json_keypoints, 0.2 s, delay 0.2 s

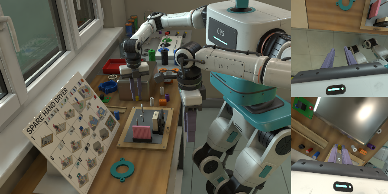R 433 -256 57, 1 0 -100, -99 10 -1, 17. L 399 270 198, 0 0 -100, -26 -97 0, 40. Base. Camera 712 955 764, -22 -84 -50, -95 30 -8
{"right": {"points": [431.9, -256.4, 177.1, 450.8, -258.2, 57.2, 414.3, -254.6, 57.0]}, "left": {"points": [399.4, 269.9, 317.8, 391.1, 241.4, 197.8, 406.9, 299.5, 197.9]}, "base": [0.0, 0.0, 0.000]}

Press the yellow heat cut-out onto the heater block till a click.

{"right": {"points": [425.2, -174.8, 224.5, 434.8, -170.9, 104.5, 416.3, -178.9, 104.4]}, "left": {"points": [399.5, 270.1, 317.8, 391.2, 241.5, 197.7, 406.9, 299.7, 197.9]}}
